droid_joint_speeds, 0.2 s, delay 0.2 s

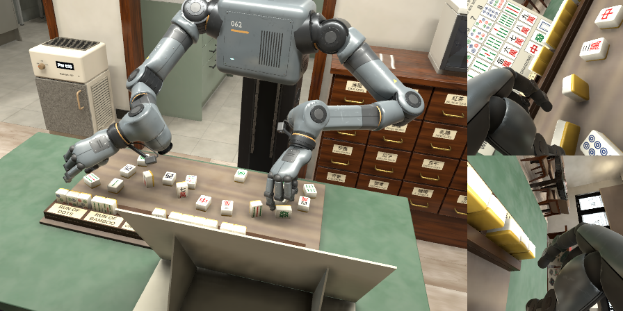R joints 41 27 -43 79 -14 -96 45, 669 -269 83, -6 -65 -76, 94 -30 19, 26, tips 17 17 123, 26 76 124, 6 44 74, -13 40 67. L joints 9 59 -31 129 21 -66 33, 528 230 60, 15 18 -97, -94 34 -8, 30, tips 16 -14 124, 26 -78 125, 6 -44 75, -13 -40 66. Torso joints 613. Base. Camera 1302 377 675, -79 -29 -53, -37 93 5

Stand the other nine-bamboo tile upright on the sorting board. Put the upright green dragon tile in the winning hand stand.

[-0.09, -0.02, 0.08, 0.14, -0.04, -0.18, 0.10, 0.73, 0.000, 0.000, 0.000, 0.000, 0.000, 0.000, 0.000, 0.000, 0.000, 0.000, 0.000, 0.000, 0.25, -0.36, -0.44, -0.17, -0.81, -0.76, 0.39, 0.68, 0.000, 0.000, 0.000, 0.000, 0.000, 0.000, 0.000, 0.000, 0.000, 0.000, 0.000, 0.000, 0.000, 0.000, 0.000, 0.00]
